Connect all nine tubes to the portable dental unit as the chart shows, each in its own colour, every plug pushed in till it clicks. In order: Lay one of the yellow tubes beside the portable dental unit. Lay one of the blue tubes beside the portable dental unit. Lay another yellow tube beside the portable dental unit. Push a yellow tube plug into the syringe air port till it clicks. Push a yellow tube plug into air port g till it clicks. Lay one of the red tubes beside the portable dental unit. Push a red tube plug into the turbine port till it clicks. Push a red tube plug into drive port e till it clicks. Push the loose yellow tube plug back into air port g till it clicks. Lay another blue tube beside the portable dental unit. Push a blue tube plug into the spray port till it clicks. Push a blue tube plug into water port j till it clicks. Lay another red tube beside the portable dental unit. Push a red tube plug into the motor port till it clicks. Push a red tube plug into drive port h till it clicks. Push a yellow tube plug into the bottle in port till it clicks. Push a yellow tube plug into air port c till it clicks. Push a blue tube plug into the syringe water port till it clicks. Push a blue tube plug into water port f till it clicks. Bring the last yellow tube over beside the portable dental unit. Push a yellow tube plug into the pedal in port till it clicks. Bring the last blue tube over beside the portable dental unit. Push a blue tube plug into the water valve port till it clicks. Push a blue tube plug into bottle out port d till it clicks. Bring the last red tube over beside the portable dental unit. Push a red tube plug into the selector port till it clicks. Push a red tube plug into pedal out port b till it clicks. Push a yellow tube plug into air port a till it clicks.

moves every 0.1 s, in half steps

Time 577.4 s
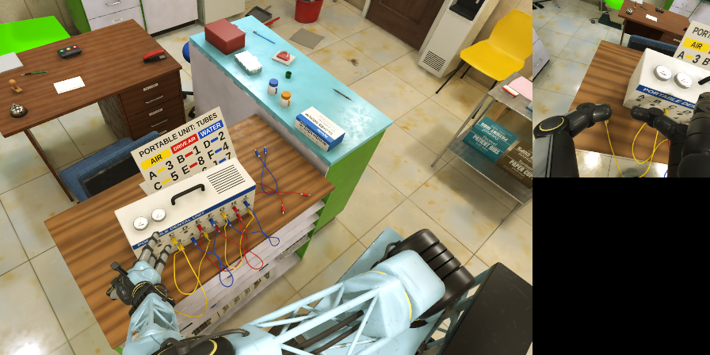C553 R419761350453567558567484572028t500473658i530623658m500524660r470623659e489622257

R541430564496502493500
R550454581496504493500
R554476588496502496500
R557492591496502496500e484454618
R560498594496502496500e487466612
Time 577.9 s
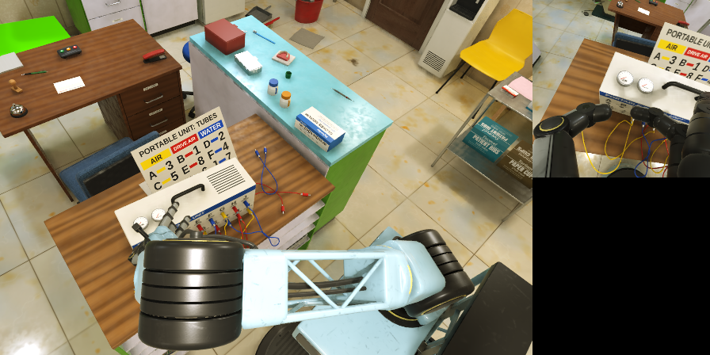C553 R434752373458571556568484572028t500473658i530623658m500524660r470623659e487602284

R560500591496502496500e491472613
R558500589e496474613
R561500592496502496500e504478615
R561498592e508478613
R560498591494500497500e512480612
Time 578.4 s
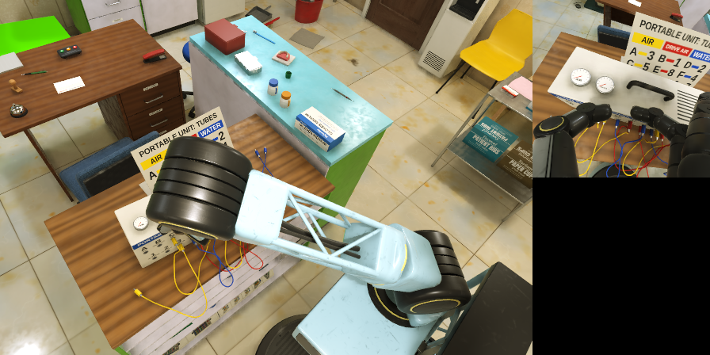C553 R450752398461574555568483571028t500473658i530623658m500524660r470623659e487595314

R558500589496500496500e518484609
R560500591496502496500e522486607
R560500591496502496500e527488604
R560498591496502496500e532490603
R561498592e534490600
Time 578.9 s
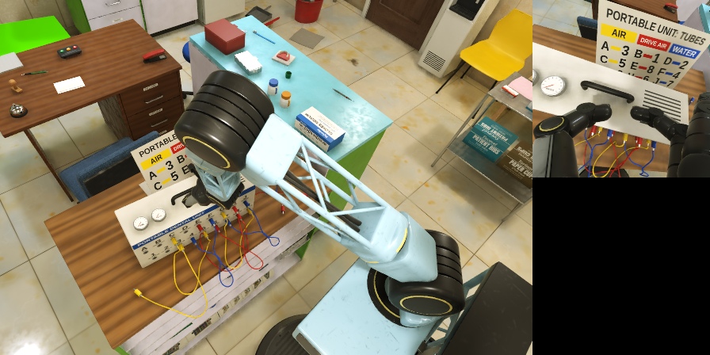C553 R466752423464577553569483571028t500473658i530623658m500524660r470623659e493592342

R560498591497502497500e539492598
R560500591496502496500e544494595
R558500592e548494591
R560498591496500499500e553496590
R558498589494502497500e557496585
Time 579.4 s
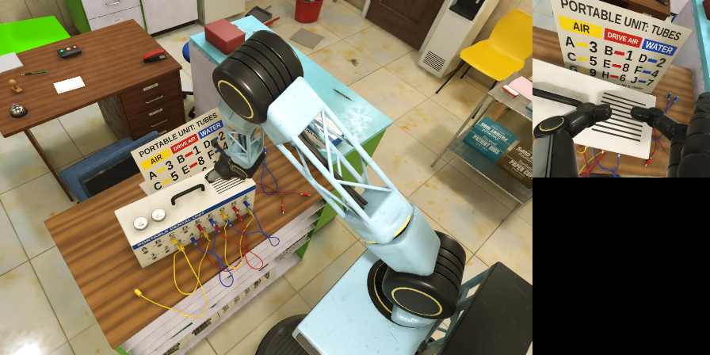C553 R482752449467579551569483571028t500473658i530623658m500524660r470623659e504591367

R558500589496502496500
R560500591
R560500591497502497500
R560500591496502496500e569502575
R560498591496500496500e574504574
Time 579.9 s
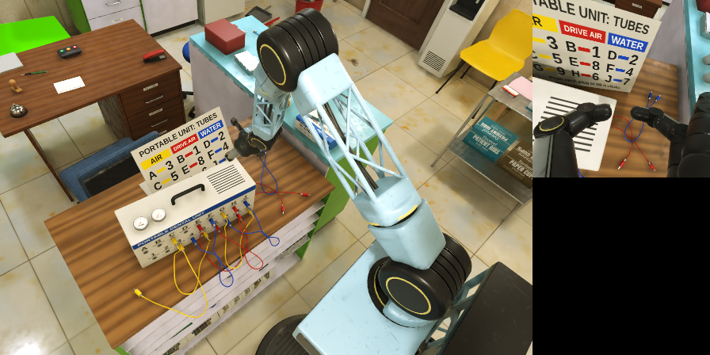C553 R499752474471582549569483570028t500473658i530623658m500524660r470623659e522591389

R558498589497500497500
R558498589497502497500
R558500587497502497500
R555500584497502497500e586514561
R552510581497502497500e586526561
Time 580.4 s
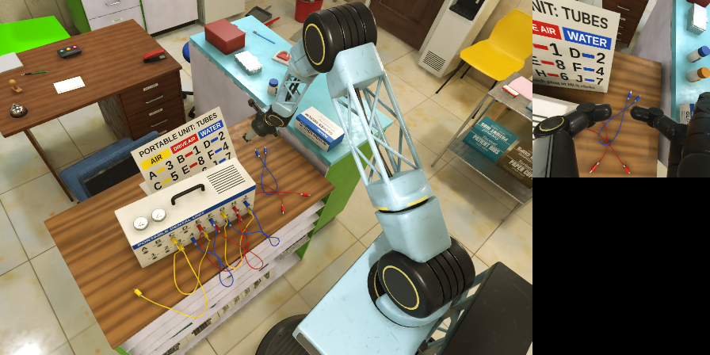C553 R514752498474584547570482569028t500473658i530623658m500524660r470623659e544594408

R551524580497502497500e590538565
R547546573496502496500e576556565
R539570560496500496500e553572560
R525590538496500496500
R512602517499502496500
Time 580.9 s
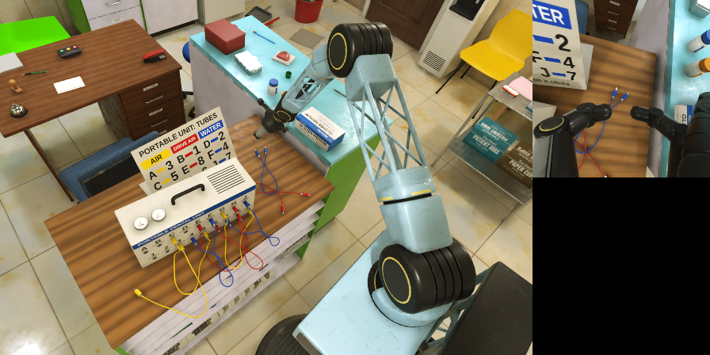C553 R525770514479587544570482569028t500473658i530623658m500524660r470623659e562610425

R503608506499502496500
R496610499499500496500
R500608497499502496500
R500604497499502496500
R496586496499500496500
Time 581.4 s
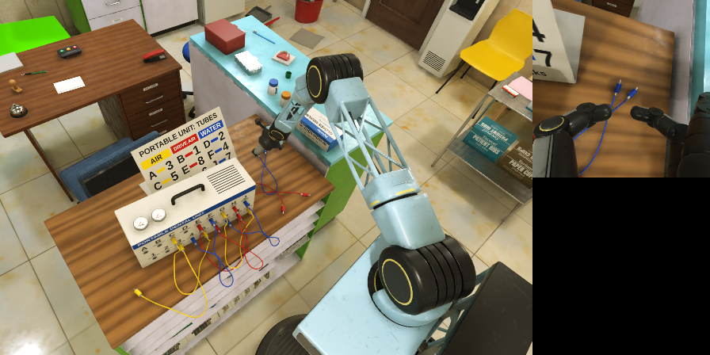C553 R525799514483589541570482569028t500473658i530623658m500524660r470623659e555635430

R497562497
R499536499500500497500
R500516497
R499504499
hold
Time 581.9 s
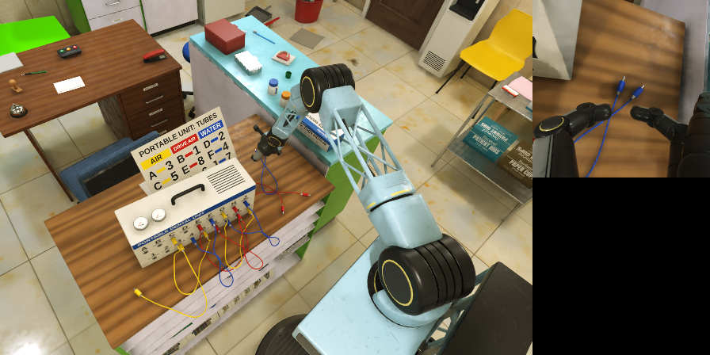C553 R525806514484590541570481569028t500473658i530623658m500524660r470623659e553644431

hold
hold
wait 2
R499500499
hold
hold
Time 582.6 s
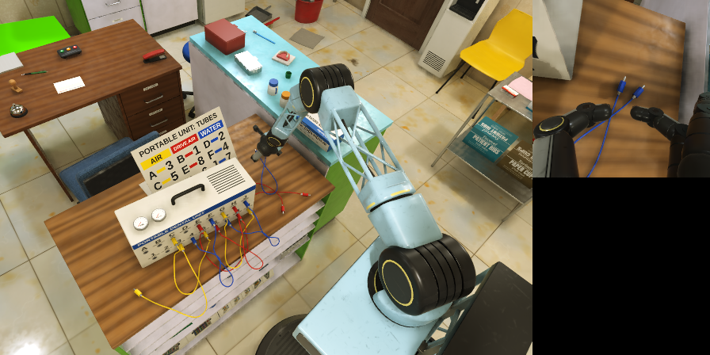C553 R525806514484590541570481569028t500473658i530623658m500524660r470623659e552644431

R495514509500502500500
R488532521
R484548529500504500500
R482552533
R484548526501502501500
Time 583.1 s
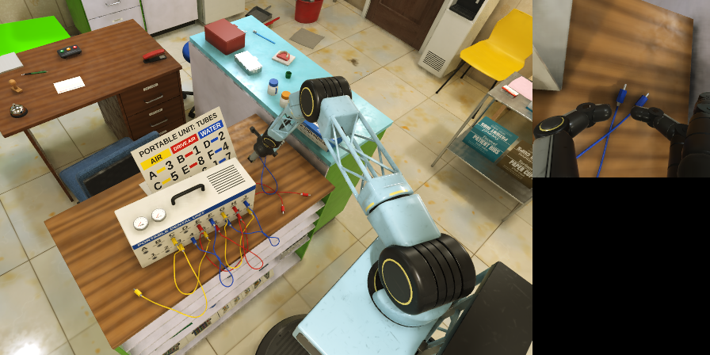C553 R521815520485590541571481568028t500473658i530623658m500524660r470623659e555657433

R490542519501502501500
R495534511
R496528504
R499518501
Rt500502502m500496500r500502498
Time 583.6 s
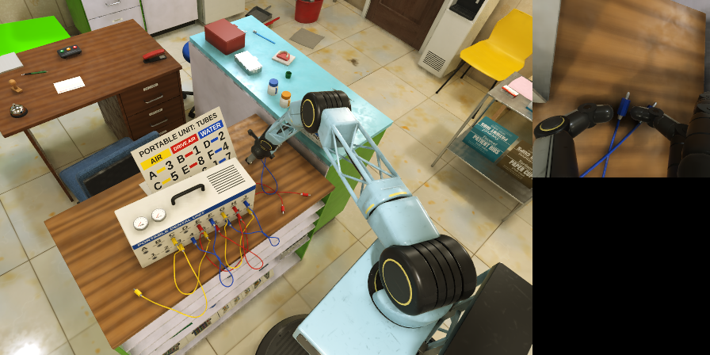C553 R519822523484590541572482567025t500476656i530623658m500524660r470623659e557667433

Rt500503502m500494499
hold
Rm500495500
Rt500502502m500495500
R506514503t500502502m500495500
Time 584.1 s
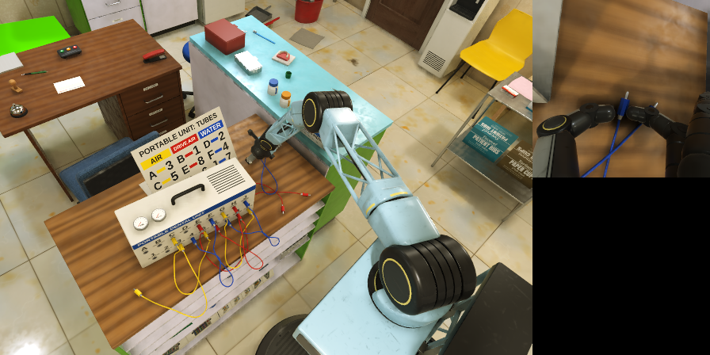C553 R519822522484590541572482567015t500479656i530623658m500517660r470622660e558667434

Rt500502502m500495500
Rt500502502m500495500
Rt500502502m500501500
Rt500499501i500501499m500497498
Rt500500501i500499501m500495497r500500499
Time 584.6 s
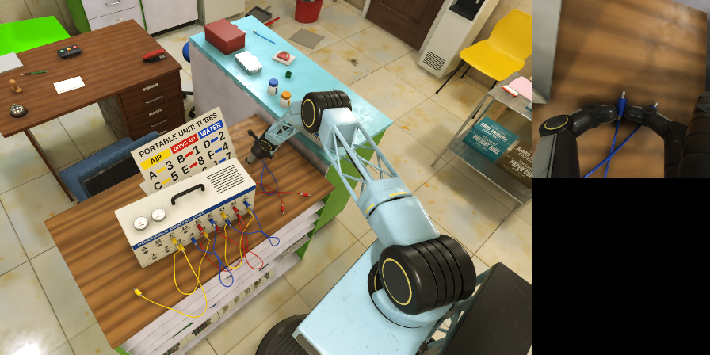C553 R519822523484590541572482567010t500481656i530623658m500514660r470622660e557667434

Ri500498502m500494497r500499501
Ri500497502
Rt500502501i500497502m500494497r500500499
Ri500497502m500493497r500499501
Rt500503501i500493505r500497502
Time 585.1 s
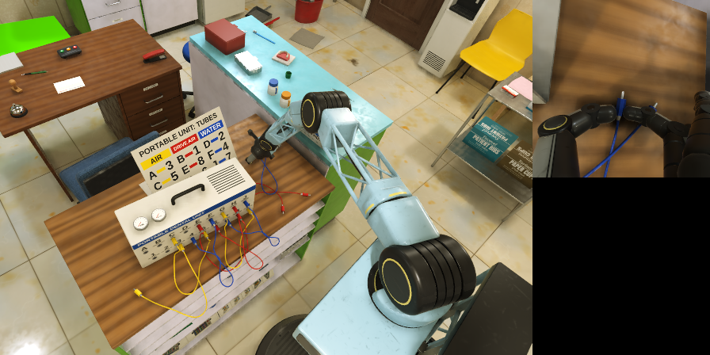C553 R519822523484590541572482567009t500481655i530619662m500513660r470619662e557667434

Ri500492506m500492496r500494505
R506502500t500504500i500492506m500491496r500495504
R506486500i500492505m500490495r500495504
R506466497500500497500t500506499i500493504m500490495r500498502
R504448490496502499500i500493504m500492496r500497502
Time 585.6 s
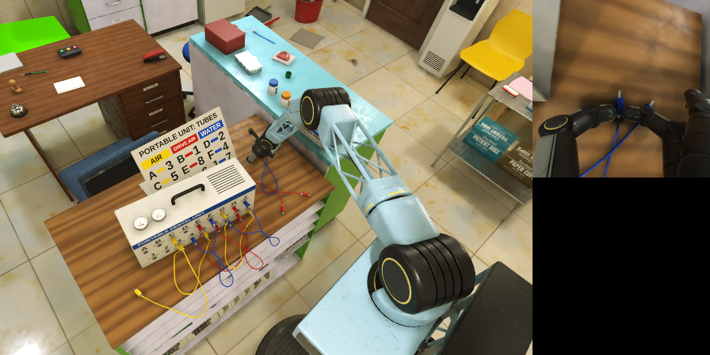C553 R520819523485590541572481567007t500480657i530607670m500511659r470613667e556662433

R507436481491502497500t500506498i500492505m500494498r500497502e537436511
R514424471486504497500t500506497i500492504m500493497r500498501e554424513
R516412466483504497500i500493503m500492496e561412509
R513408463482504496500r500501499e562416504
R515410462483504497500i500497501
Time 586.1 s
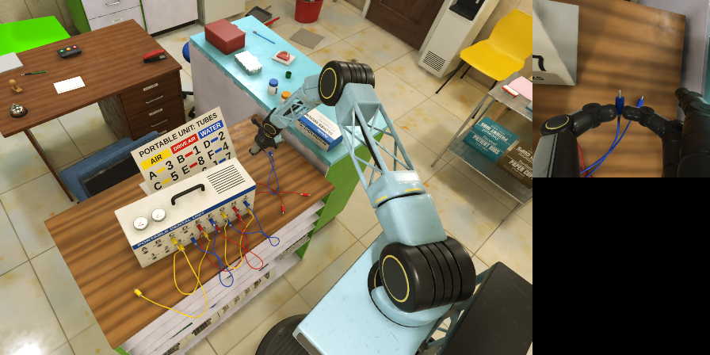C553 R523798514489594531574487566006t500481658i530596675m500511660r470604673e567641435

R516408463486504497500
R516404463487504499500
R513400460
R516398460494502500500e539406474
R513398460496504501500e540408470
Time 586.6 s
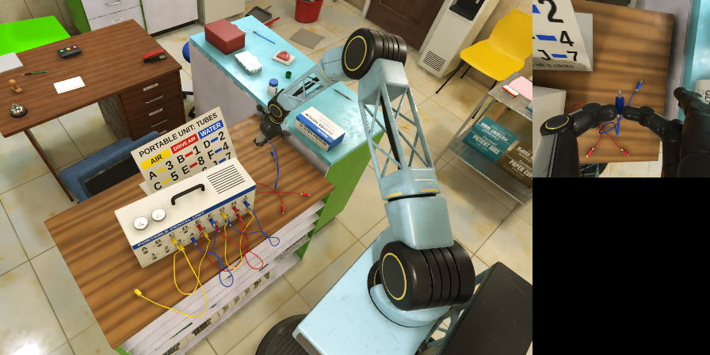C553 R527772504490596525576491564006t500481658i530595676m500511660r470603673e576615429

R515398462
R515398462496502501500
R513398460496502501500t500506496m500493496
R515396462496504501500
R512396464e543424453
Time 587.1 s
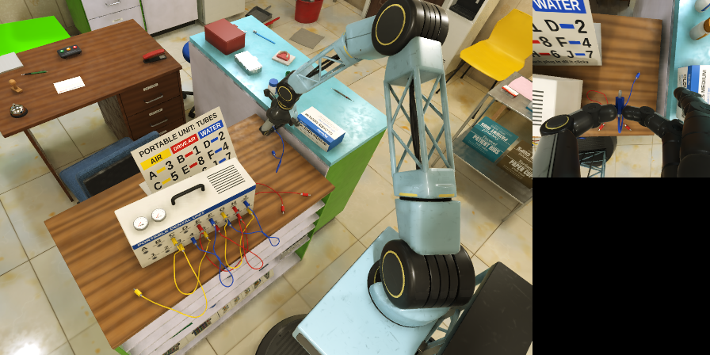C553 R531744493489597524578494562006t500482658i530595676m500511660r470603673e583590417

R508396466496502501500e544430451
R506396467496502501500e539432448
R504394467496504501500e536434446
R502394469e533438443
R499394472497502500500e531444441
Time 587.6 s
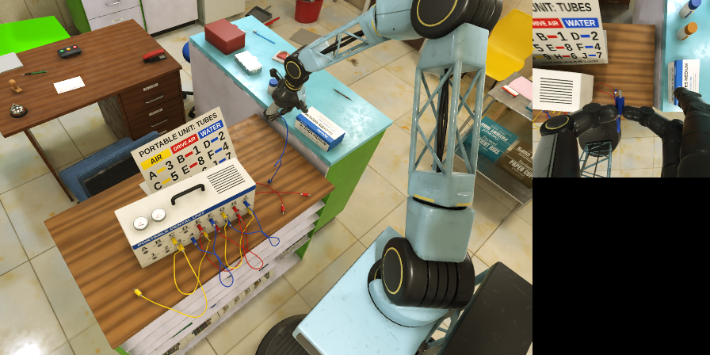C553 R533716484489597523580495560006t500482657i530595676m500512660r470603673e593571402

R499394472497502503500
R501392473497504503500
R499392472
R497392472496502501500e520456439
R498394473496502501500e520460439
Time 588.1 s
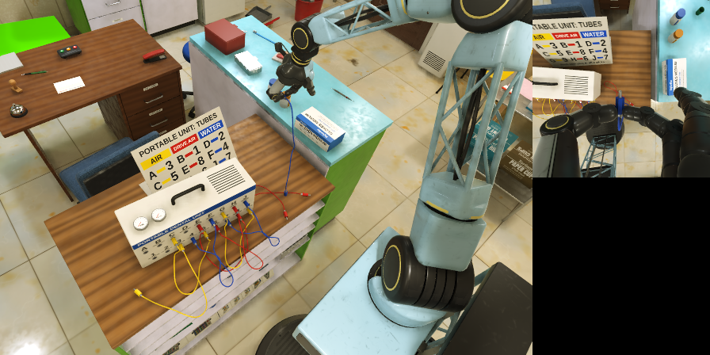C553 R533687476488597522582497557006t500482657i530595676m500512660r470603673e598557384

R501394473e514460436
R498394473499502501500e509462436
R498396473497504503500e504466438
R500410477m500493497e503474448
R500432483497502500500
